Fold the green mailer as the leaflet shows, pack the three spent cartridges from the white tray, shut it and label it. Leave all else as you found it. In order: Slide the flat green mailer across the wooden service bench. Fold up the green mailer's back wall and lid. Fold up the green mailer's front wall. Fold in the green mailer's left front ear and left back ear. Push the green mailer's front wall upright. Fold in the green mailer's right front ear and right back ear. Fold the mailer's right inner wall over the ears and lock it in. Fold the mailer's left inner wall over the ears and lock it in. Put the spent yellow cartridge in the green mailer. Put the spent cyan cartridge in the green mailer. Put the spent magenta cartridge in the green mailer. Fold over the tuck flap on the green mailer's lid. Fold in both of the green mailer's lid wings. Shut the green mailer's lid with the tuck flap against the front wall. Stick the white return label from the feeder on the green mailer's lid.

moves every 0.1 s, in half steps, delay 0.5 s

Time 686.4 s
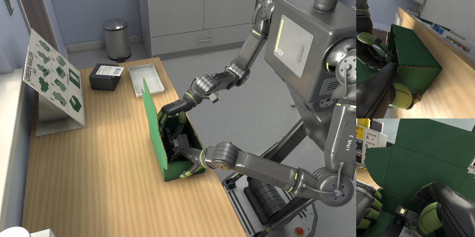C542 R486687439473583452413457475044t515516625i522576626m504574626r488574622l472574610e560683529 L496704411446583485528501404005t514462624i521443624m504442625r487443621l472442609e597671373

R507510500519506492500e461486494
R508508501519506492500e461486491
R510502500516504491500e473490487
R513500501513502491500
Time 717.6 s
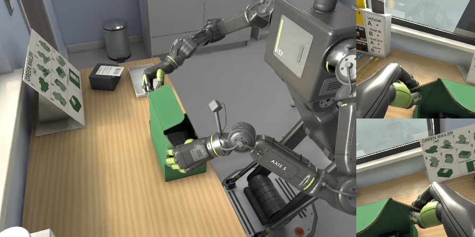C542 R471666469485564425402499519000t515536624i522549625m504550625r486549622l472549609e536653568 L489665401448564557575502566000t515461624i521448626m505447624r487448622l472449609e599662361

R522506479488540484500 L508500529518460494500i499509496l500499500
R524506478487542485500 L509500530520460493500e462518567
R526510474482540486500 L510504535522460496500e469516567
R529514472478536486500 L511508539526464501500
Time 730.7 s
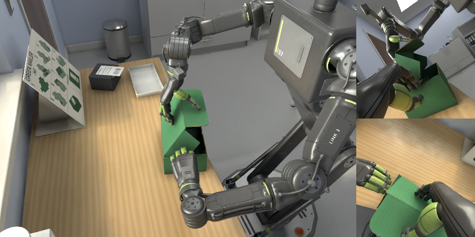C542 R500663438552585491415552492084t516497625i521596626m504598625r488596622l473595607e505628519 L502689410495568573513573433018t516469625i521438625m504433626r488438621l473436610e575660371

R510518503496500532500t500509500m499500500
R508520504497500530500 Lm500514496
R507518503497500530500m500501500r500499500l499499500
R505518504495500528500t500507500i500498500m500498500l499498500 Lm501514495
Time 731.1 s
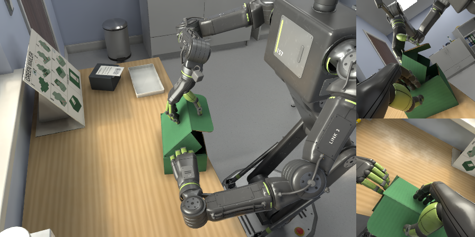C542 R503666440532594489405531491064t515507625i521584626m504587626r488583622l473585609e506630522 L502689411495568573513573433018t516469625i521438625m504435627r488438621l473436610e575660371

R502514503496500525500t500506499i499497499m500497499l500497500 Lm501514495
R500510503495502521500t500505499i499496499m500496499r500498500l500497500
R497508502495500521500t500505500i500495500m500496500l500496500 Lm500515494
R494508502495500521500t500505500i500495500m500496500r500498500l500496500 Lm500515494
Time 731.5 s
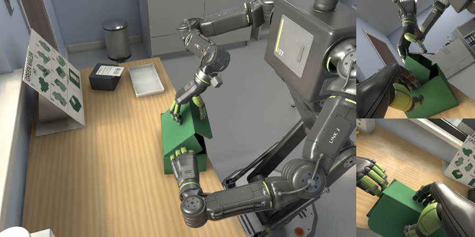C542 R505671440506599486401505491060t515507625i521580626m504585626r488581622l473582609e507632523 L502689411495568573513573433017t516469625i521438625m503436626r488438621l473436610e575659371

R497510502495500521500t500506500i500496500m500496500l500496500
R498514501495500521500t499506500i500497500m500497500l500496500e502506496 Lm501515494
R504522502494500526500t499506500i500497500m500497500r500499500e504512492 Lm501516494
R512530503493500532500t499506500i500497500m500497500l500497500e509524489
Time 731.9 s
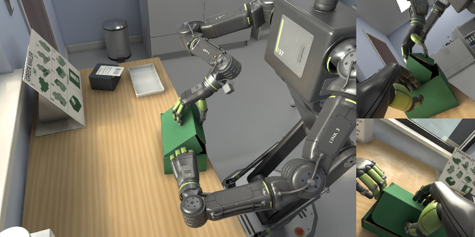C542 R505673440490598483401489491053t515512624i521578625m504582625r488580622l473579609e507634522 L502689411495568573513573433017t516469625i521438625m504436626r488438621l473436610e574659371

R521542505493498532500t499506499i500497500m500497500l500497500e514532485
R521546505492498530500t499505499
R514534505494498519500t499503500i500498500m500498500 Lm500516493
R504516502t500502500i500499500
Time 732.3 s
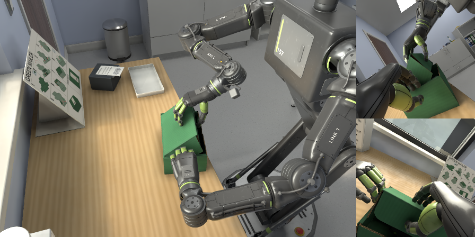C542 R504674440476595480404473491045t515515624i521573625m504577625r488578622l473574609e508636522 L502689411495568573513573433017t516469625i521438625m504437626r488438621l473436610e574659371

Rt500502500 Lm501517493
Ri500499500
Rt500503500 L500516497
R498502501502502496500t500502500m500498500
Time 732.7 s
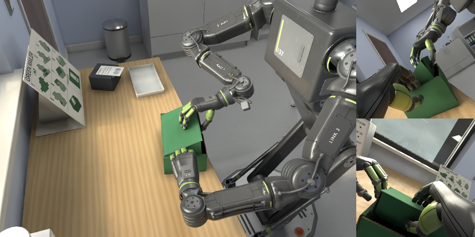C542 R507681440455585474413451492043t515516624i521572625m504576625r488577622l473571609e510641519 L502689411494568573513573433017t516469625i521438625m504437626r488438621l473436610e574659371

R504496499504502482500t500501500i500500499m500499500 Lm500517493
R508492497508502470500t500499500i500501500m500501500r500501500l500501500
R509492496509502464500t500498500i500503500m500502500r500504500l500504500e496490501
R512494496507502465500t500497499i500504500m500502499r500505500l500506500e496490498
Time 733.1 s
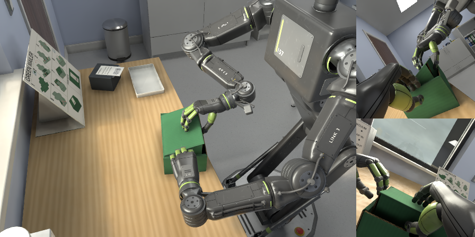C542 R508683441452584473415449492045t515514625i521572625m504577625r488577622l473570609e511643519 L501689411494568573513573433016t516469625i521438625m504437625r488438621l473436610e574659371

R515500497505502476500t500498500r500503500
R514510499503502488500t500499500i500502500r500501500l500502500
R516522501500500500500 Lm500518492
R514530502497500510500m500496500r500499500
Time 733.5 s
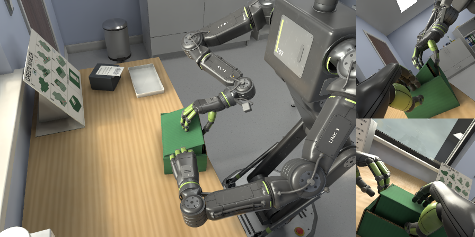C542 R509682440462589476409459492050t514511625i521574625m504580626r488578622l473571609e511642519 L501689411494568573513573433016t516469625i521438625m505437626r488438621l473436610e574659371

R511530502497500510500m500495500
R508526501
R506522501500500497500m500495500
R503518500m500495500
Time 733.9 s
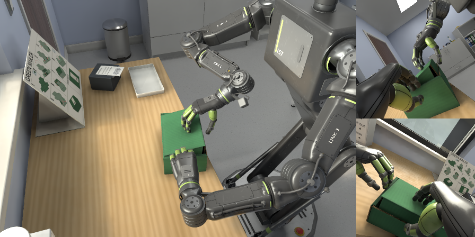C542 R512683440478596481403476492057t514509624i521578625m504586625r488583622l473576609e510642519 L501689411495568573513573433016t516469625i521438625m504437626r488438621l473436610e575660371

R501516502
hold
R500514500m500494501
R500514500501500494500 Lm502518492
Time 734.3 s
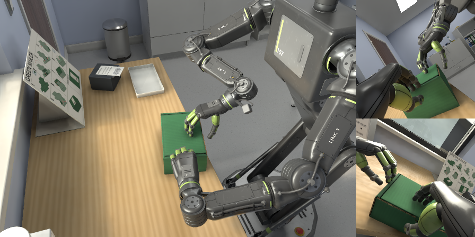C542 R514688440473594480405471492057t514509624i521578625m504584625r488582622l473576609e512645518 L502689411495568573513573433016t516469625i521438625m503437625r488438621l473436610e575660371

Rm500493501r500499500
hold
R498514501501498494500m500493501r500499500 L503516498496496495500
R490514503501490494500 L502516496496490495500m499518492
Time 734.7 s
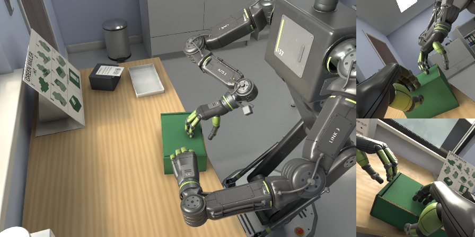C542 R515689440473594480405471492057t514509624i521578625m504584625r488583622l473576609e513646518 L502689411494568573513573433016t516469625i521438625m503438625r488438621l473436610e574660371

R478514504499484496500m500493501e489478535 L500516493494484495500
R474514504499482496500 L497516492494480495500
R469514505501482494500m500500503 L493516490496478495500
R468514503501480494500m499506504 L491506494499480498500i499504500m499492504
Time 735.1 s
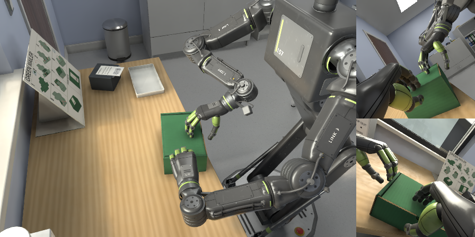C542 R515689440473594480405471492056t514509624i521578625m504584625r488582622l473576609e513646518 L501689411494568573513573433016t516469625i521438625m506438625r488438621l473436610e574659371

R469512505499482496500t500501500m499510505r500501500 L493504497499482498500i499506499m499485507
Rm499514506 Li499508499m499486506
R490514507t499504500m499516506 Li499509498m500492503
R492514506t499505500m499518506 Li499509498
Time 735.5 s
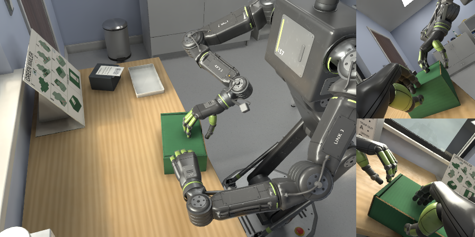C542 R512689440475594477406471483051t514509624i521578625m504573622r488582622l473576609e511642523 L501690411488569571520572433011t516469625i522434626m505452620r488438621l473436610e579661370

Rm499520505 Li499510497
Rt499504500m499521505
R494516505503502500500t498504500m499519504 Li500511497
R504514505508506511500m499514502 L500504497i500511497
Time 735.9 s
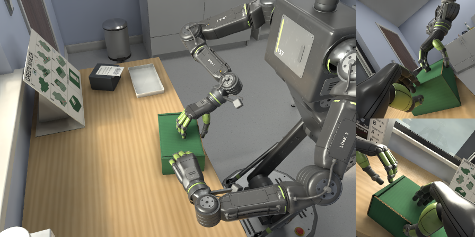C542 R507688440479594475408472473053t515507625i521578625m504571622r488582622l473576609e509638529 L500690410481569570528572436016t516469625i521433627m504441624r488438621l473436610e585663369

R512512503511510522500t499504500i500503500l500503500 L500500497i500511497
R516506501510510527500t500501500m500497498l500508500e507520448 L502494496i500512497
R515500504510510527500 L504488495i499511497
R511496512508510524500m501492498 L506478495i500499500
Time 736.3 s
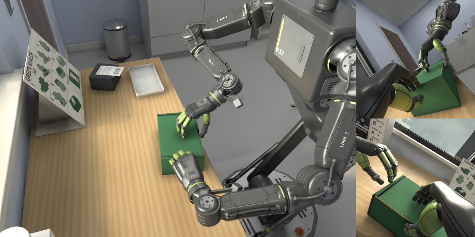C542 R507688441479594474408472473056t515509625i521578625m504582625r488582622l473576609e509638530 L500690410481569570528572437017t516469625i521435626m504438626r488438621l473436610e584663369

R508498524504510516500t500502500i500499500m500501499 L507472493i500493502e506488484
R500500544503510508500t501512499i499495500m500500499 L507466490i501493502
R493502555501508502500t500501500i500501500m500495500 L506462488
R491502539500506500500i500502500m500495500e497492527 L506464488
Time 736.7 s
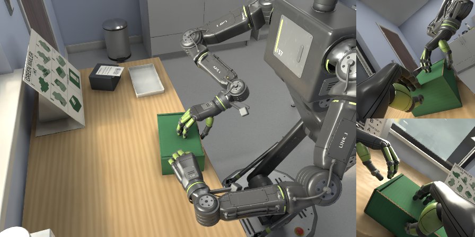C542 R509690441464592482411461476061t514512625i521581625m503594627r488583622l473580609e510642522 L499689409481569569529572436013t516469625i521443624m504438626r488438621l473436610e585663368

R489500515m500495500 L505468489i500499500
R481498501t500497500m500497500 L506472488
R476498498m500497500 L507476490
R469498498 L507478493
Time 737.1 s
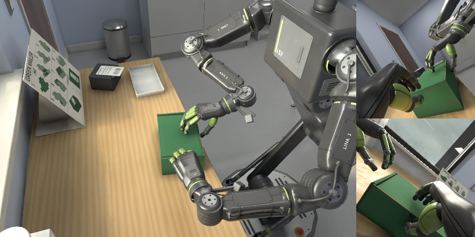C542 R510690446452587489415451480055t515515625i521580625m504590625r488583622l473584609e512645519 L500684407481570569529571436015t516469625i521440625m504438626r488438621l473436610e587661365

R470498499 L505482496
R481498501 L503488498
hold
Rt500501500
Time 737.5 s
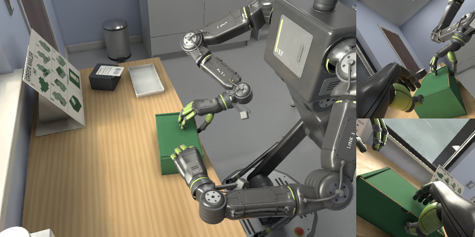C542 R506690451452587490415451482055t515512625i521581625m504584625r488583622l473584609e511643524 L501677404481570569529571436015t516469625i521439625m504438626r488438621l473436610e588659362

hold
hold
hold
L499498506
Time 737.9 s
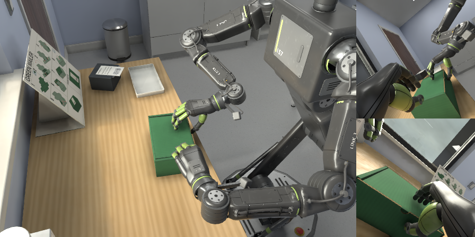C542 R501690451452587490415451482055t515511625i521581625m504582625r488583622l473584609e510641526 L502674402481570569529571436015t516469625i521438625m504438626r488438621l473436610e589658361

hold
Rt501502499 L501498504
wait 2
R514488505t500501500i500498500m500498500r499498500l500496500 L502496503497500500500t499499500m500501500r499501500
R524476510i500488500m500488500r499488500l500487500 L502494503493500497500
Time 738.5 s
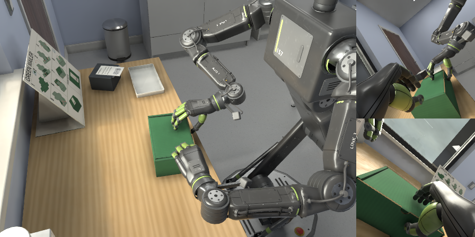C542 R501690451452587490415451482055t515511625i521581625m504582625r488583622l473584609e510641526 L502674403481570569529571436015t516469625i521438625m504438626r488438621l473436610e589658361

R522456516t500500501e491482504 L501490504486498495500
R510438525t500501501i500493500m500493500r500493500l500496500e485466513 L499488508482498496500
R501430539500500497500t500514499i500498499m500501499r500497500l500499500e486458535 L497484512479500495500
R487434551501498494500t500505500i500498500m500497500r500497500l500498500e490452561 L493482517475500493500
R454446560503496488500t500505500i500498500m500499500e497438596 L488482524471498491500
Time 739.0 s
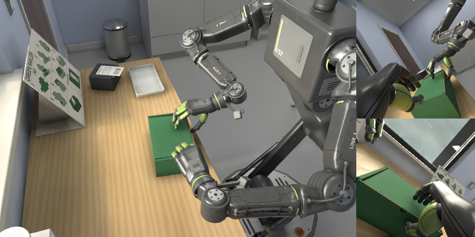C542 R502689451452587490415451482053t515513624i521580625m504581625r487582622l473581609e510641525 L502674403481571568529570435015t515468625i521438625m504438626r487438621l473436610e589658361

R422460566504494482500t501515497i500489498m500493499e512428622 L482482530469498491500
R401470574504494478500t500504500i500499500m500498500e529422632 L477482534467498489500
R392478580502494479500t500503500i500499500e544434619 L475486533467498489500
R400484584500502493500t501513497i499495499m500496500e547462597 L473492531470498492500
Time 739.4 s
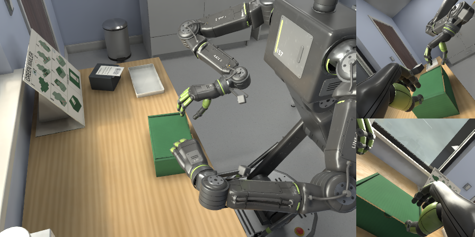C542 R503674459453588490414452482035t515521624i521570625m504572625r487571622l473572609e508633533 L501671405484582555533557425014t515468625i521438625m504439626r487438621l473436610e587653357

R415490588499512506500t500499501i500502501m500501501e544486572 L475498530473500493500
R423496592498516514500i500504501e542492558 L477500529475500493500
R427498594497518517500 L474502529475498493500
R434498597497518517500m500501500 L479506525475498493500
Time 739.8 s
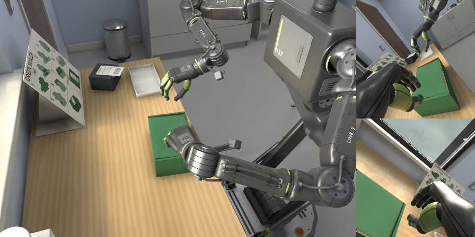C542 R486669472466594492409465477023t516528623i521565625m504567625r487569622l473571609e510620553 L497669410490592537537538415014t515468625i521438625m504439626r487438621l473436610e581648356

R441498599496518515500 L484504522475500493500
R450502598499518516500 L492504516482500496500
R457504595501516519500e533502528 L498502511489500498500
R462510594502514520500e528502522 L502502506493500497500
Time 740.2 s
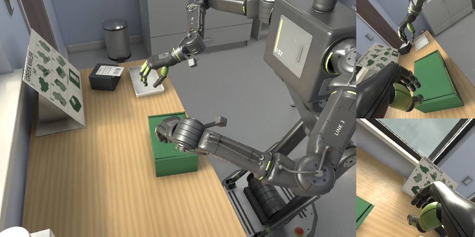C542 R465667494460591494410460487026t515527624i521567626m504568626r487569622l473570609e523615574 L490670416497599515540515410014t515468625i521438625m504439626r487438621l473436610e568641361

R463516593502514520500e527506520 L502500506494500499500
R466524593500516520500e521508515 L502502506494498499500
R469528594500516520500e514510509 L502502503494500499500
R475530595501514519500e513512508 L501502502494500499500
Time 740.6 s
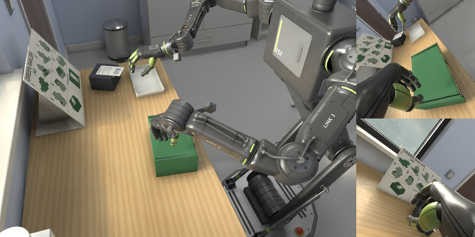C542 R454668513451587498413451497027t515526625i521568626m504568625r487569622l473570609e530615581 L488671419501600501541501409014t515468625i521438625m504439626r487438621l473436610e562638365

R483530586503512518500e507512503 L501500502494500499500
R491518553501508512500
R499504516
hold
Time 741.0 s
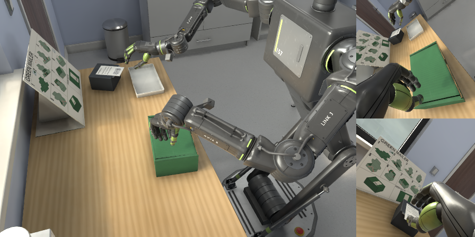C542 R445672534439579505421438506027t515526625i521568626m504568625r487569622l473570609e536616586 L488672421502600497541496409014t515468625i521438625m504439626r487438621l473436610e560637366

hold
hold
hold
R502496499 L503498498
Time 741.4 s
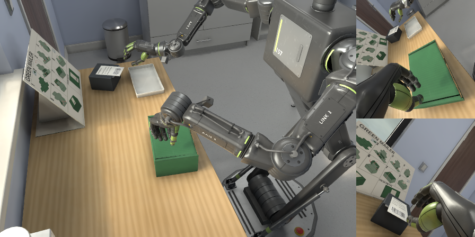C542 R441678549432572510429431511027t515526625i521568626m504568625r487569622l473570609e538618587 L488672421503600493541493409014t515468625i521438625m504439626r487438621l473436610e559636367

L505498496
hold
hold
hold
R497526500503502515500
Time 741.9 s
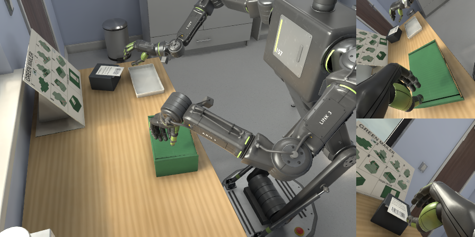C542 R441678549432572510429431511027t515526625i521568626m504568625r487569622l473570609e538618587 L488672421503600494541493409014t515468625i521438625m504439626r487438621l473436610e559636367

R490556500505502528500
R486562498505500531500
R483546497505500528500
R480528500504500519500
R477516502501500509500
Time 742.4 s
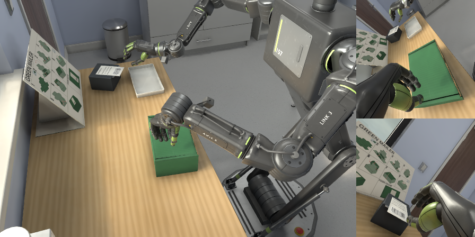C542 R441677549432572510429431511027t515526625i521568626m504568625r487569622l473570609e538618587 L488672421503600494541493409014t515468625i521438625m504439626r487438621l473436610e559636366

R475504503
R477500502
R478496504
R482496503
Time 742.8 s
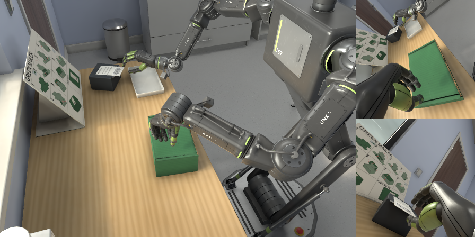C542 R436690549417555513446416508027t515526625i521568626m504568625r487569622l473570609e530631576 L488672421503600494541493409014t515468625i521438625m504439626r487438621l473436610e559636366

R491496501
hold
hold
hold
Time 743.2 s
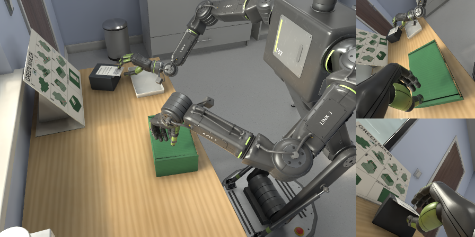C542 R431691550416553513448415508027t515526625i521568626m504568625r487569622l473570609e528633574 L488672421503600494541493409014t515468625i521438625m504439626r487438621l473436610e559636366

hold
Rt500506500i500494500m500495500r500495500l500495500
hold
Rt500506500i500494500m500494500r500495500l500495500
Rt500505500i500494500m500494500r500494500l500495500
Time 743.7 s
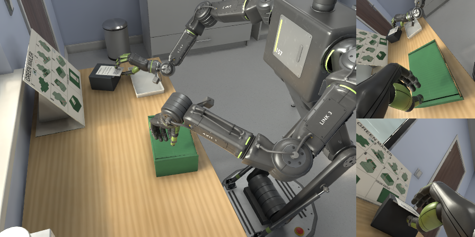C542 R428691550416553513448415508027t515526625i521568626m504568625r487569622l473570609e527634573 L488672421503600494541493409014t515468625i521438625m504439626r487438621l473436610e559636366

Rt500505500i500494500m500494500r500495500
Rt500505500i500494500m500494500r500494500l500496500
Rt500505500i500493500m500494500r500494500l500496500
Rt499505500i500494500m500494500r500494500l500496500
Rt499505499i500495499m500495499r500494500l500496500
